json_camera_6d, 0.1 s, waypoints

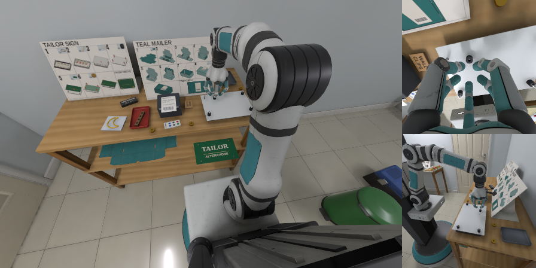R 78 -227 728, 0 57 82, 56 68 -47, 36, tips 0 -26 146, 25 -8 146, 15 21 146, -15 21 146, -25 -8 147. Base. Head -11 55. Camera 1362, 0 -57 -82
{"arm": {"position": [0.078, -0.227, 0.728], "rotation": [0.828, -0.462, 0.317, 0.561, 0.681, -0.471], "gripper": 0.036, "thumb": [0.000, -0.026, 0.146], "index": [0.025, -0.008, 0.146], "middle": [0.015, 0.021, 0.146], "ring": [-0.015, 0.021, 0.146], "little": [-0.025, -0.008, 0.147]}, "base": [0.000, 0.000, 0.000], "head": [-0.200, 0.964]}

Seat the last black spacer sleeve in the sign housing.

{"arm": {"position": [0.079, -0.228, 0.746], "rotation": [0.828, -0.462, 0.317, 0.560, 0.681, -0.471], "gripper": 0.036, "thumb": [0.000, -0.026, 0.146], "index": [0.025, -0.008, 0.146], "middle": [0.015, 0.020, 0.146], "ring": [-0.015, 0.021, 0.146], "little": [-0.026, -0.008, 0.146]}, "base": [0.000, -0.001, 0.000], "head": [-0.193, 0.965]}
